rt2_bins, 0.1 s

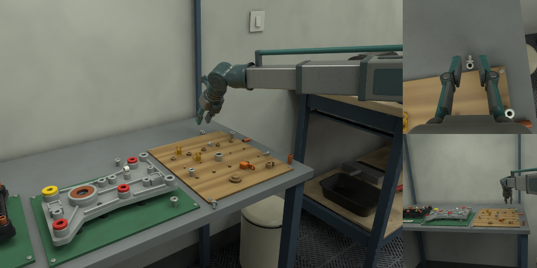R 304 -799 56, -6 -57 -82, -99 12 -1, 26. Base. Camera 916 139 464, -50 -78 -38, -84 55 -1

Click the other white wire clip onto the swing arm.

0 128 129 126 119 131 128 197 128 128 128
